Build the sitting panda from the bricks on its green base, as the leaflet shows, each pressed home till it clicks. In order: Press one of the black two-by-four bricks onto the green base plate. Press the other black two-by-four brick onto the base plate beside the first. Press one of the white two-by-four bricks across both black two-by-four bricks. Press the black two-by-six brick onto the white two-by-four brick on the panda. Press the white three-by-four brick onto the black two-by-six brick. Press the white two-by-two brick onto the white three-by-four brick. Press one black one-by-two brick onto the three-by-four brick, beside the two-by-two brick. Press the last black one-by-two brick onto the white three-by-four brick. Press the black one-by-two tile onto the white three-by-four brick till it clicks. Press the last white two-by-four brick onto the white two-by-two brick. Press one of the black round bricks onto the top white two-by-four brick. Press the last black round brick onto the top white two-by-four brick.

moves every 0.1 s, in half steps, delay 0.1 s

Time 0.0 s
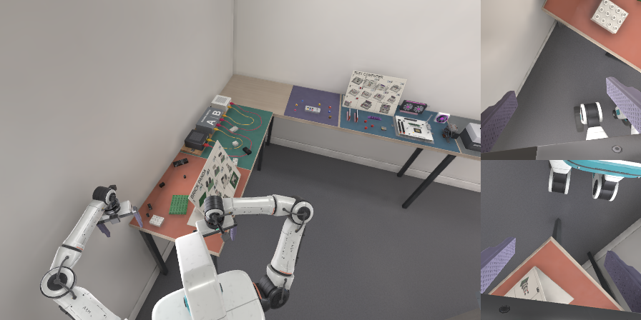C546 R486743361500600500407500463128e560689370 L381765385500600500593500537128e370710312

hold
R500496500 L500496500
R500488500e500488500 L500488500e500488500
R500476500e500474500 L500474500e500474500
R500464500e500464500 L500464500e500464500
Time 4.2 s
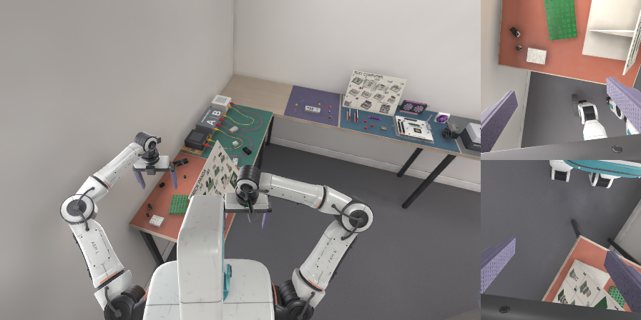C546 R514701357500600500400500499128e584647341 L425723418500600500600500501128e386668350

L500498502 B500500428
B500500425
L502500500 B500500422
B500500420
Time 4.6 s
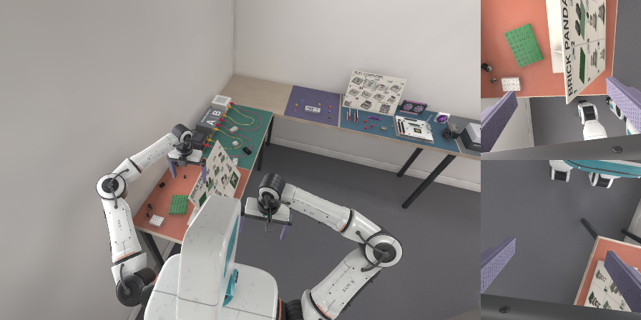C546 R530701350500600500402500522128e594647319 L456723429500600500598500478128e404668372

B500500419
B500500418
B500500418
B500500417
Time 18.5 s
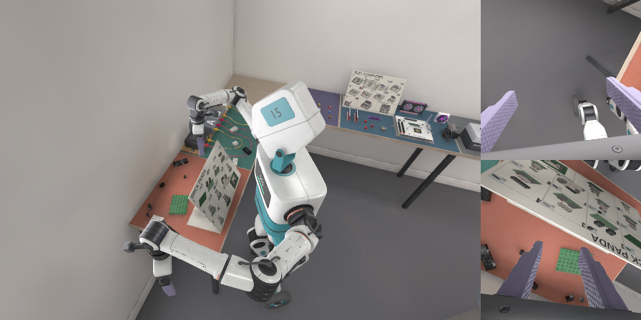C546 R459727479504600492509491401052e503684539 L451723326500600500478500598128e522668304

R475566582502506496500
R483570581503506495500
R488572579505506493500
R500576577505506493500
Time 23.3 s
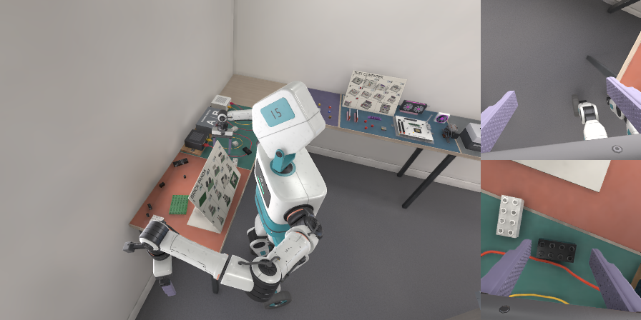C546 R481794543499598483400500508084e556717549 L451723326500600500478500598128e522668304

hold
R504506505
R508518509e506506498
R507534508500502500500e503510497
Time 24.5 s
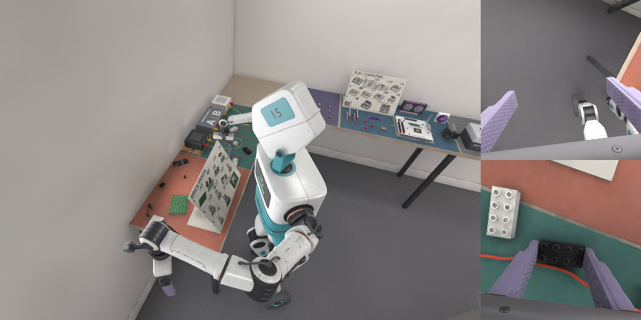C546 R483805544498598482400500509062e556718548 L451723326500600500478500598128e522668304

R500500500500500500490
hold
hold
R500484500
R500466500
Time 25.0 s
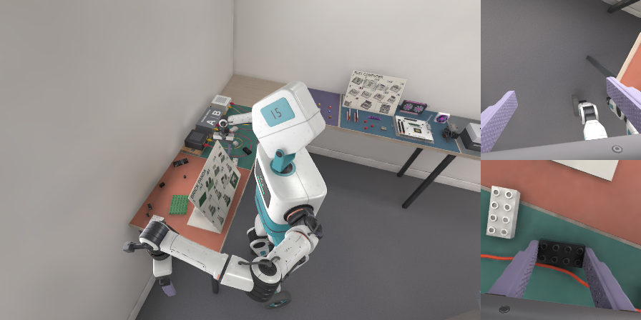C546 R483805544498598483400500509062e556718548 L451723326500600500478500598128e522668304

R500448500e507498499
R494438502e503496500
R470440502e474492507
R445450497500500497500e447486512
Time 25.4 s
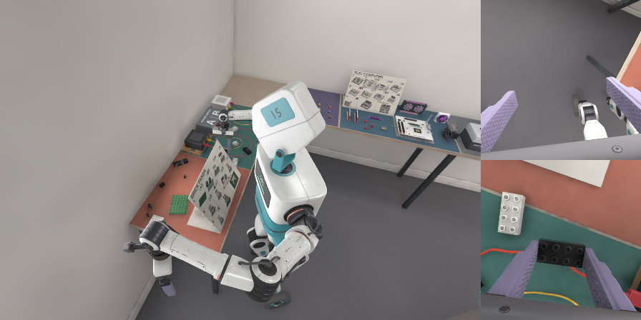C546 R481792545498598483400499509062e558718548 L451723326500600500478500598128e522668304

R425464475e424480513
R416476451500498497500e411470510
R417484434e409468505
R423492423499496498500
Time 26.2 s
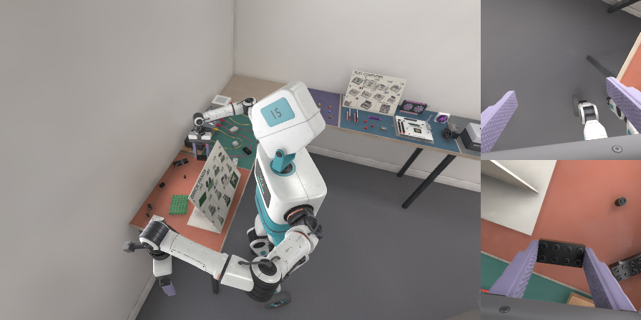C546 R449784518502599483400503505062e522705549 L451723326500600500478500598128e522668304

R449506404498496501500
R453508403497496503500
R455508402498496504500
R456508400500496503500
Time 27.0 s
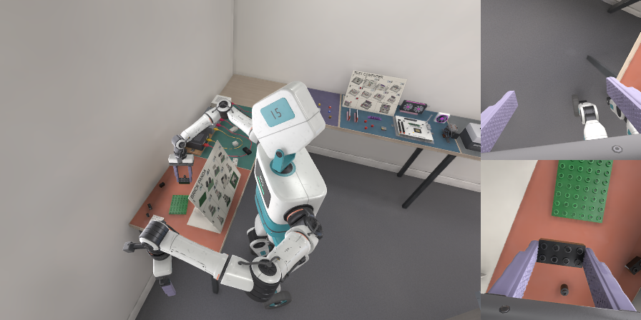C546 R429789474501598483400501499062e487697529 L451723326500600500478500598128e522668304

R477520415500500503500e452506441
R485524431
R492524460
R495520485
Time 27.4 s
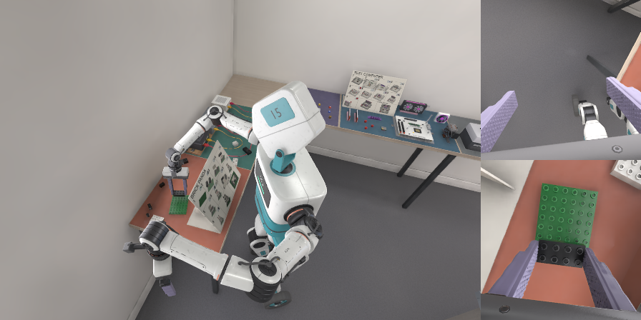C546 R425793457501599483400500499062e476698516 L451724326500600500478500598128e522668304

R499512498
R500504500
hold
hold
R500512503
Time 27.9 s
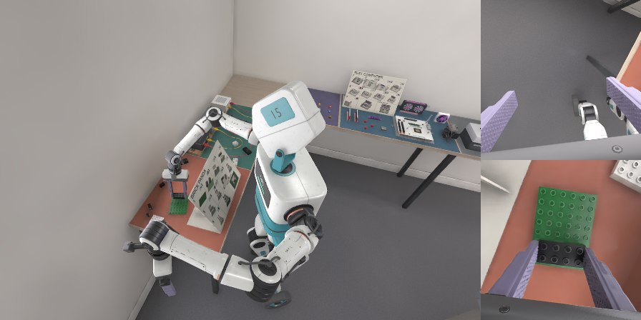C546 R425796455500598482400500499062e475699514 L451723326500600500478500598128e522668304

R500522503
R500524503
R500522500
R502518499
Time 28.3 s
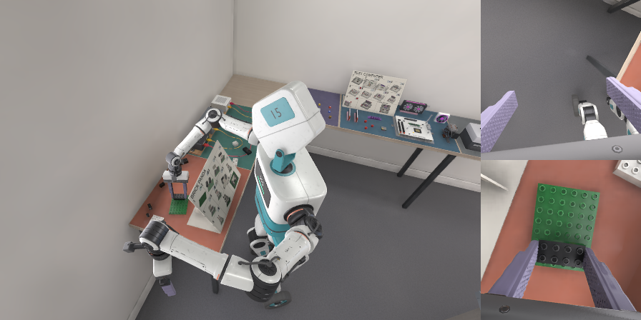C546 R425799456500598482400500499062e475701514 L451723326500600500478500598128e522668304

R500512500
R498506501
hold
hold
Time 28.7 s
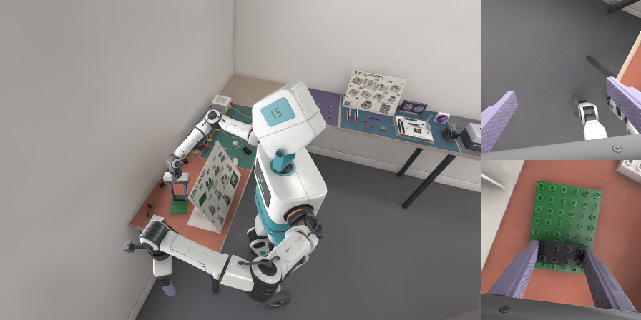C546 R425802456500598482400500499062e474703513 L451723326500600500478500598128e522668304

R500514500
R502524499
R500532497503500500500
R500538497
R502534499
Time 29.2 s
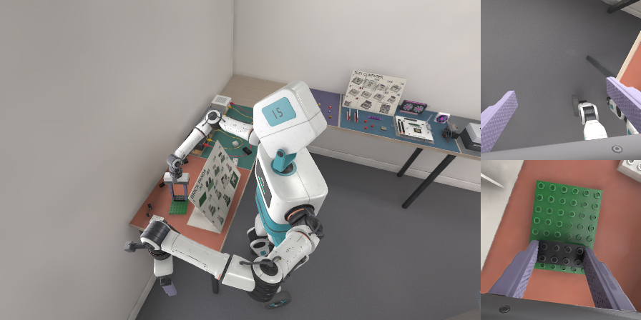C546 R425803456500599483400499499062e474703512 L452723326500600500478500598128e522668304

R502532499
R500516500
R500500500497500500500
R500496500
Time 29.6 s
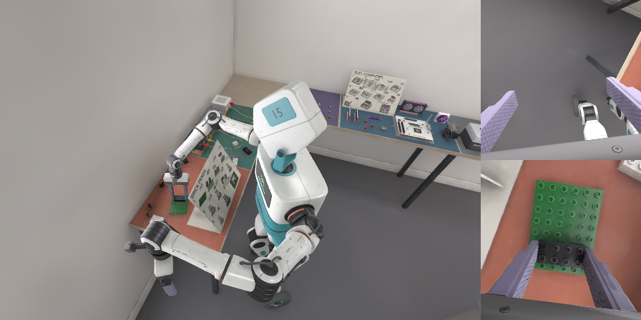C546 R425803456500599483400499499062e474703512 L452723326500600500478500598128e522668304

hold
hold
hold
R500502500500500500517
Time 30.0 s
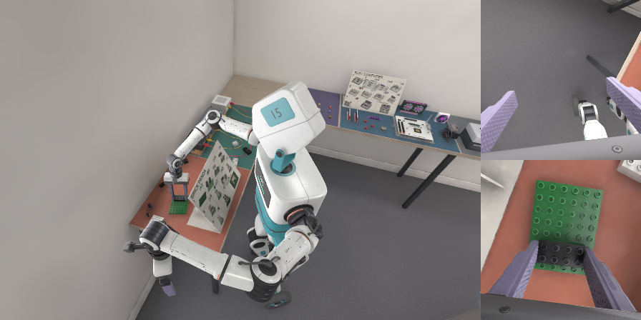C546 R425803456500598482400500499062e474703513 L451723326500600500478500598128e522668304

hold
R500502500
hold
hold
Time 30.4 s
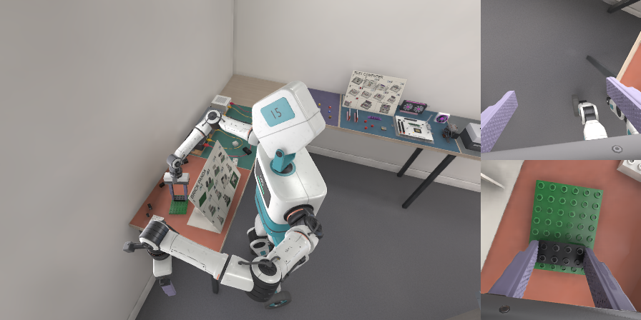C546 R425803456500598482400500499062e474703513 L451723326500600500478500598128e522668304

hold
hold
hold
R500484500
R500466500
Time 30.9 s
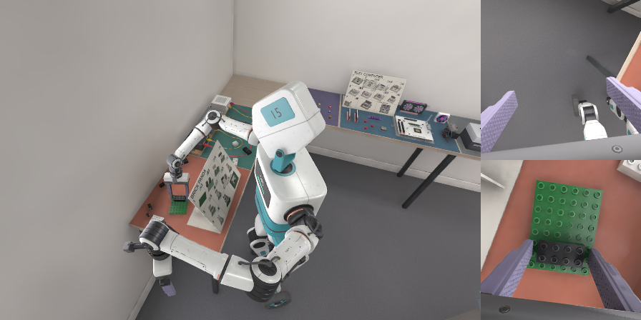C546 R425803456500598482400500499079e474703513 L451723326500600500478500598128e522668304

R501446502e505472509
R505432509e512466516
R515436532e524472534
R528450557499500496504e539484551
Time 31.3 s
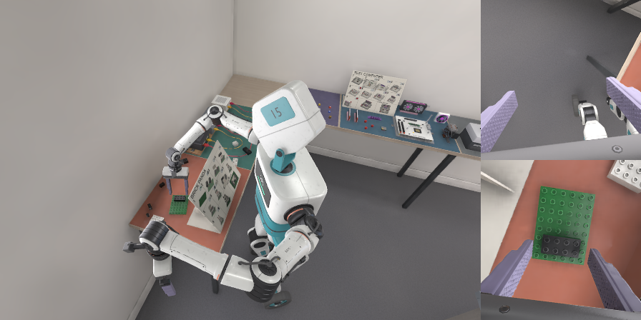C546 R425790457499598482400499499079e476698516 L451724326500600500478500598128e522668304

R537462576495500494500e555490564
R543478590493500492500
R544486594495500491500
R544490597495502488500
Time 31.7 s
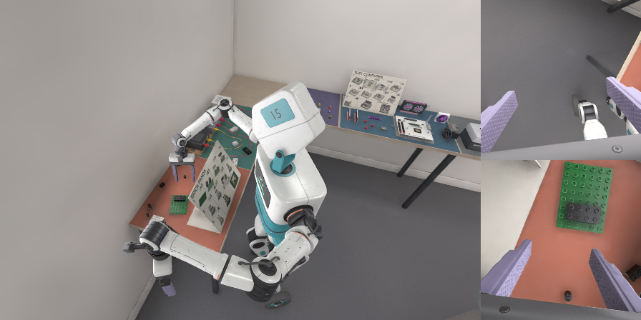C546 R434783475503598479400503499083e488696530 L451723326500600500478500598128e522669304

R544494597495510485500
R544498597498516483500
R545502598503520479500
R548502599506524479500
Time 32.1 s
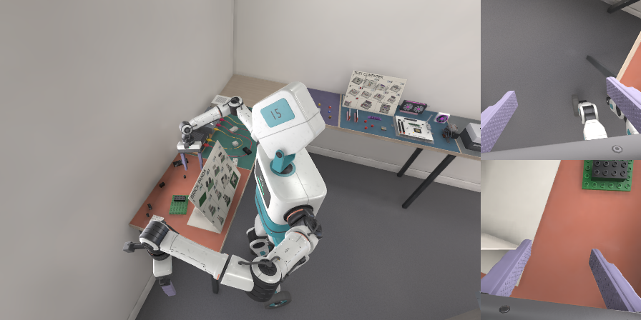C546 R444782497512596475401514508083e502699541 L451723326500600500478500598128e522668304

R552504597508524482500e548506522
R555506595511524485500
R560506591512524487500
R566508589516524488500
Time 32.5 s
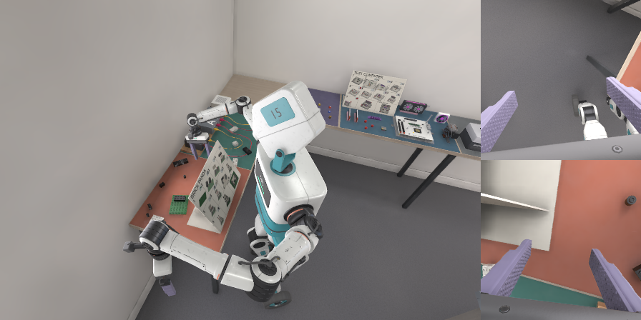C546 R456782518520595478407526527083e513701546 L451723326500600500478500598128e522668304

R569510583518524493500
R574512576519524494500
R583514571521524497500e589532511
R586516566521524500500e599538505
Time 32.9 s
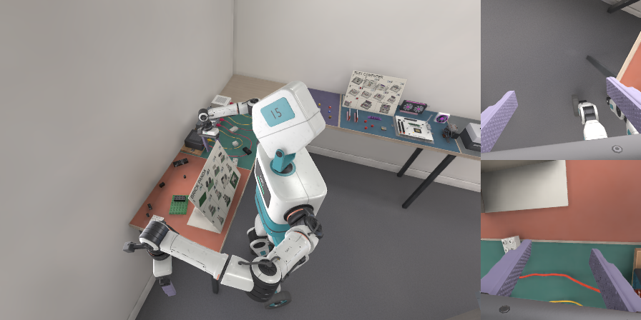C546 R472785537521597487416525548083e529707550 L451723326500600500478500598128e522668304

R588516559523524502500
R590516555524524503500
R594518551522524504500e606516482
R596518544521524506500e604514474
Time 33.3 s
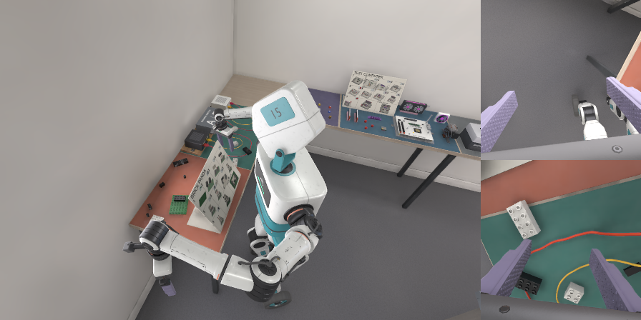C546 R492788550517598500426513566083e552713550 L451723326500600500478500598128e522668304

R598518540518522506500e602510465
R597518536514516504500e595502460
R587516528510508502500e582492461
R574514521504502502500e563468469
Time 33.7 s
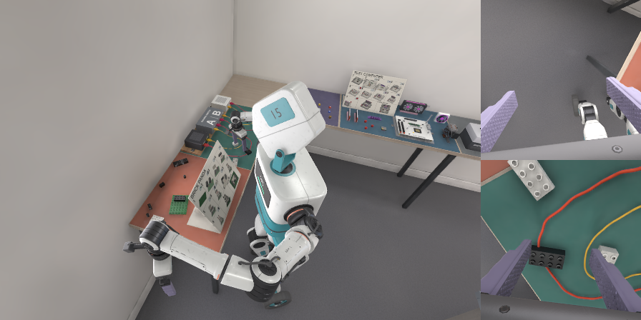C546 R514792558514599510436501577083e575716542 L451723326500600500478500598128e522668304

R551512514e540460482
R531508508e521474490
R514504504e507488496
hold
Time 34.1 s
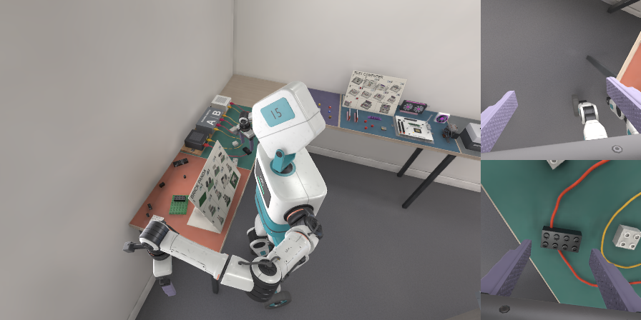C546 R524795561513599511436500577083e585709537 L451723326500600500478500598128e522668304

hold
hold
R499510498e495496504
R497522497e491488508
R497534500500502500500e482484513
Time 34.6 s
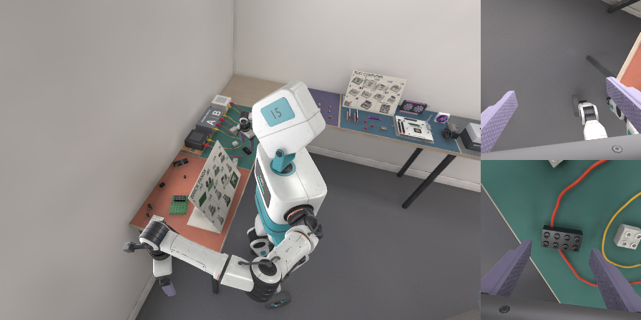C546 R524796561513599511437500577083e585708538 L451723326500600500478500598128e522668304

R498542501500502500460e481484514
R500534500500500500460e484484512
R499520498500500500460e487486509
R500510500
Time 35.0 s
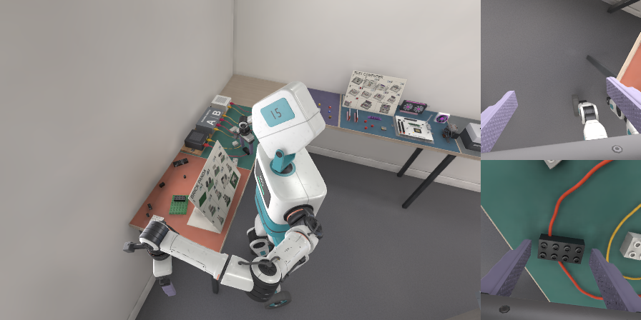C546 R523803561514598511437500578083e581705540 L451723326500600500478500598128e522668304

R500504500500500500460
R500504500500500500490
R502504499500500500490
R502504499500500500490
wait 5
R500490500
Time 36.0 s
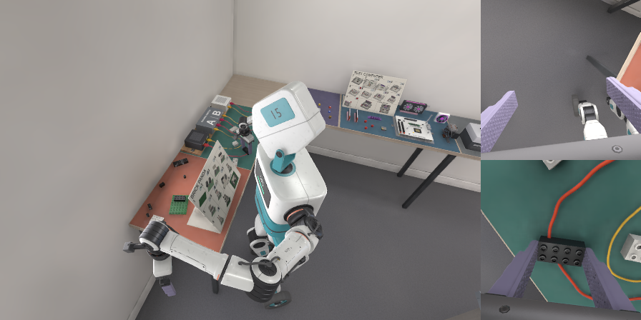C546 R523804561514598511437500578062e580704541 L451723326500600500478500598128e522668304

R500472500
R502454499
R497444497e513488491
R478446496500502500500
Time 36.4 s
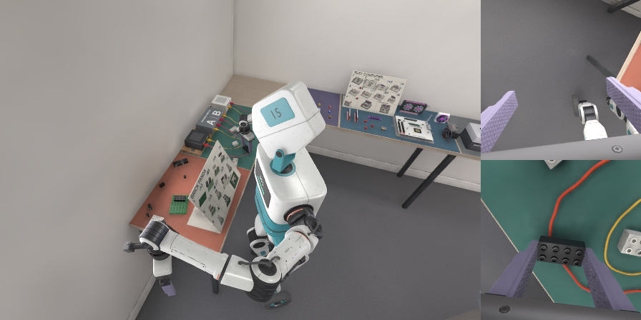C546 R523798561513598511437500578062e582702540 L451723326500600500478500598128e522668304

R454454489498506501500
R429456485498514501500
R413456482500524503500e438510532
R414460479500530503500e432516532
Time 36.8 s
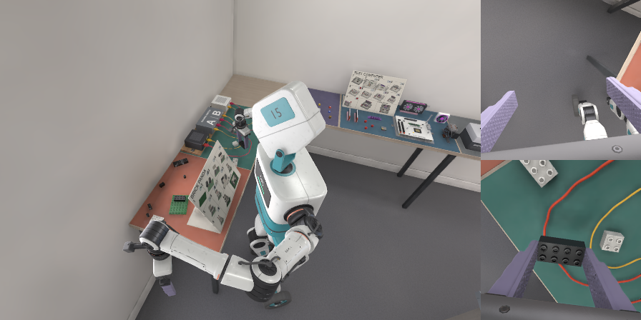C546 R514787559513599510442500581062e577700543 L451723326500600500478500598128e522668304

R418464481497534503500
R418468478497536503500
R417470477497536503500
R418474475497536503500e425506514
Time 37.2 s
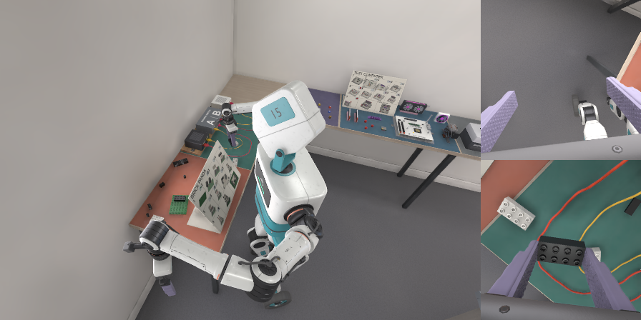C546 R497780555513599505461500592062e560702549 L451723326500600500478500598128e522668304

R420476471497536503500e428512509
R420478466498536501500
R422482462498536501500
R424486455497536500500
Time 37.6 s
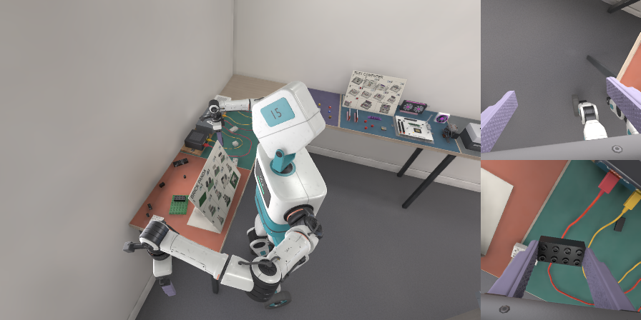C546 R477773547513599499492502600062e543704551 L451723326500600500478500598128e522668304

R427490449497536500500
R430494444498536501500
R437498439498536501500
R441502435497536500500
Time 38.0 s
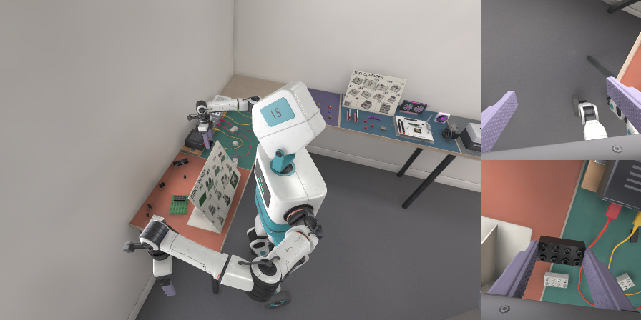C546 R460771536512599493520504598062e527703550 L451723326500600500478500598128e522668304

R444506429499536498500
R449508425500536500500
R455510423500538500500
R461512420499538498500
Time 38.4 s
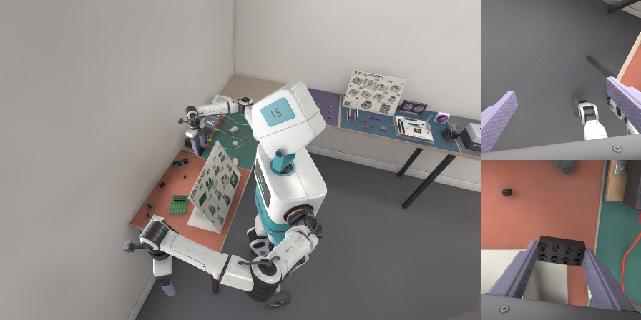C546 R448772520511599490546504589062e513703546 L451723326500600500478500598128e522668304

R465516419499536498500
R466518418500536500500e455498478
R469518418500536500500e454496477
R471518417500536500500
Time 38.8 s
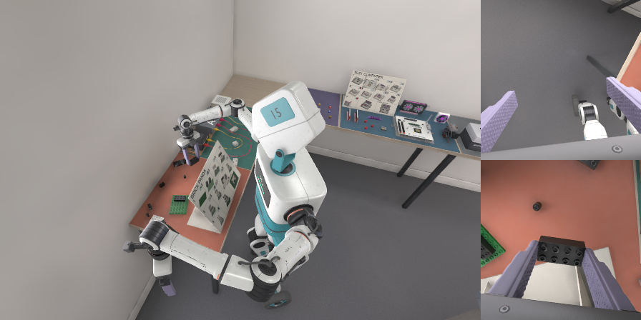C546 R440775502508599487569504572062e503703541 L451723326500600500478500598128e522668304

R474518417502536499500
R478520416502538499500
R478522416500538500500
R479522415499536498500
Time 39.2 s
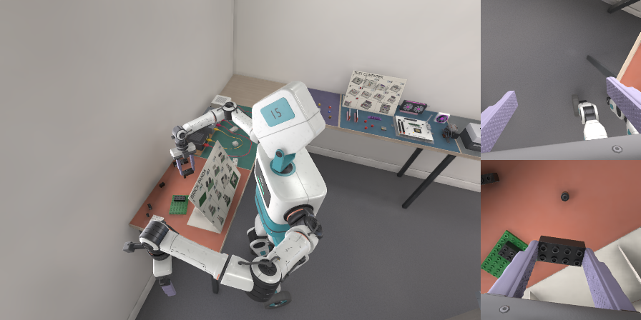C546 R434779484505599486587502550062e492704534 L451723326500600500478500598128e522668304

R479522415499536498500
R481524416499536498500
R484524414499536498500
R483526409499534498500e459506446
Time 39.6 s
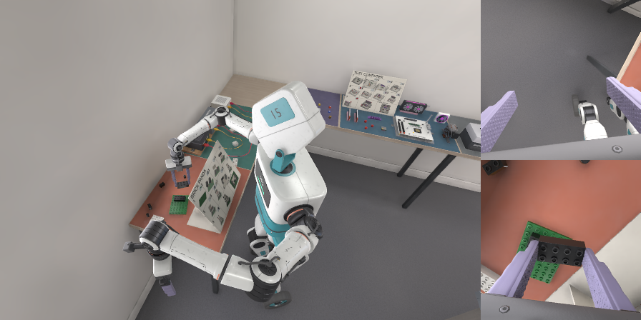C546 R429785465503599484597501524062e483707525 L451723326500600500478500598128e522668304

R484530408499528498500
R488528418497518500500
R491528437498510501500
R494524463
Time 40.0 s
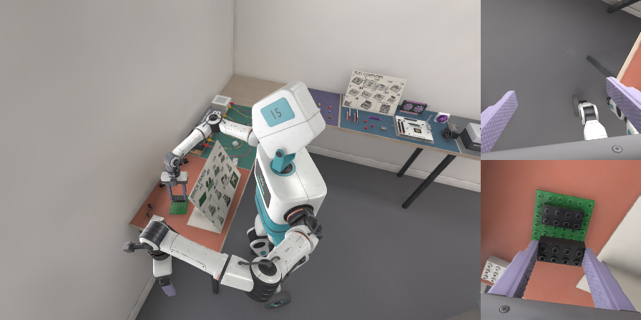C546 R426791445501599483600500504062e474709512 L451723326500600500478500598128e522668304

R497520484500502500500
R500512497
hold
hold
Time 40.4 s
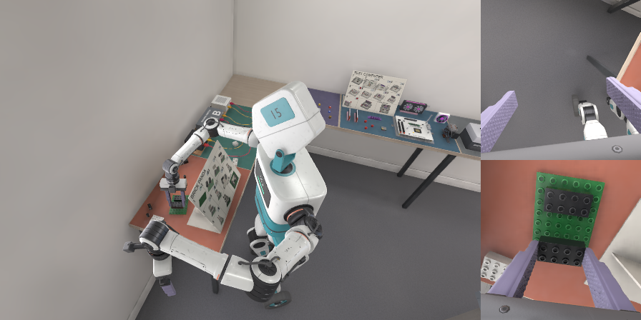C546 R425795440500599483600500501062e472711507 L451723326500600500478500598128e522668304

hold
R497510500
R497522500
R500526500
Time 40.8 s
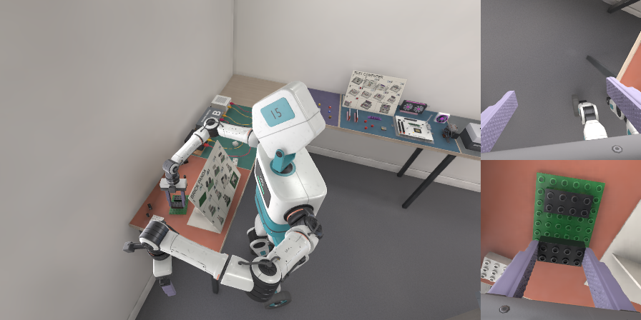C546 R425796440500599483600500501062e472712507 L451723326500600500478500598128e522668304

R502522499
R500518500
R500512500
hold
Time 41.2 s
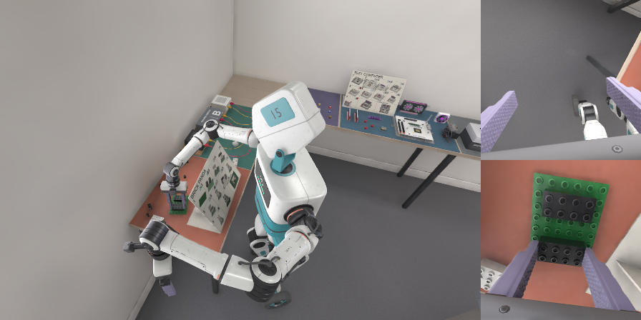C546 R425801440500599483600500501062e472714506 L451723326500600500478500598128e522668304

R500502500
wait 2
R500514500
R500524500
R502532499
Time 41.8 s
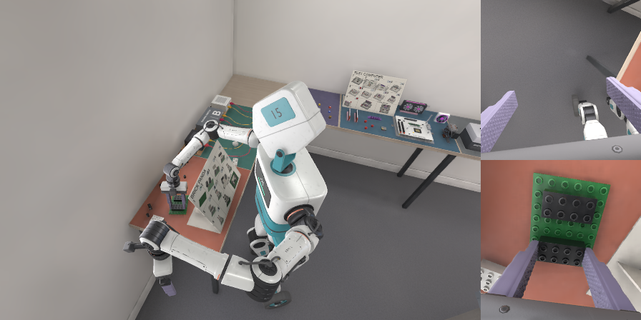C546 R425802440500599483600500501062e472714506 L452723326500600500478500598128e522668304

R500540497503500500500
hold
R502532499
R500516500500498500500
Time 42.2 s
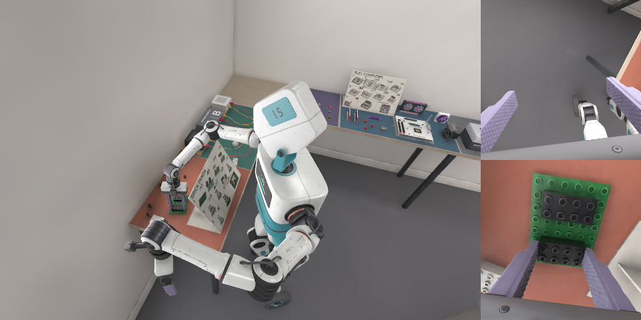C546 R425802440500599483600500501062e471715505 L452723326500600500478500598128e522668304

R500500500
R500496500
R500496500499500498500
hold
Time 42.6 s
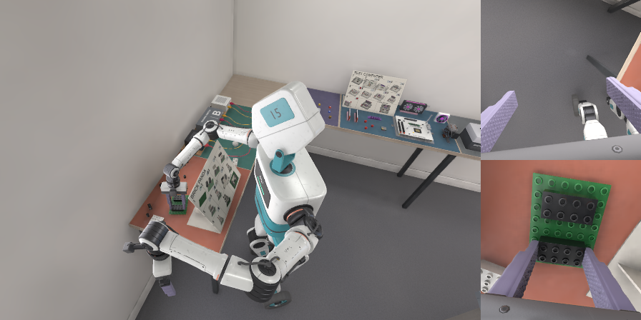C546 R425802440500599483600500502062e472715506 L451723326500600500478500598128e522668304

hold
R500500500500500500517
hold
R500502500
hold
